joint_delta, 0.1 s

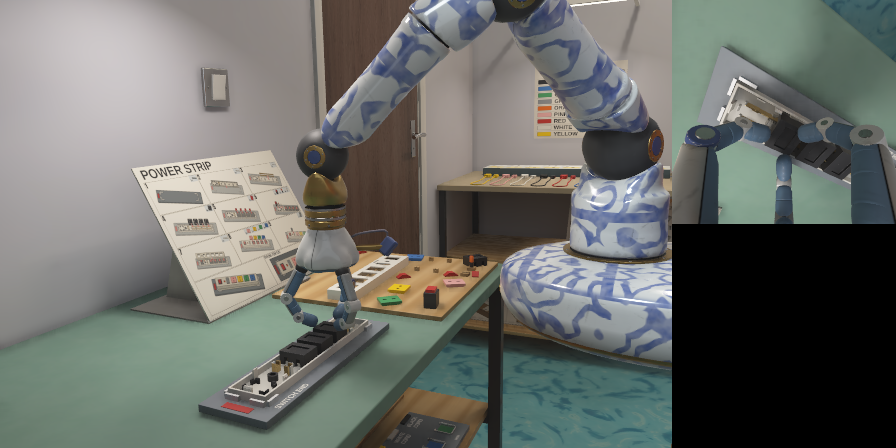R joints -66 45 -36 103 36 45 -80, 425 291 38, 0 0 -100, 0 100 0, 35, tips 0 -25 133, 22 13 133, -23 13 133. Torso joints 499. Base. Camera 10 1021 348, 47 -86 -19, -88 -47 -4

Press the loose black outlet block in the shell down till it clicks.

R499503500494499503505491t500505499i496497500m504498500 B500500500
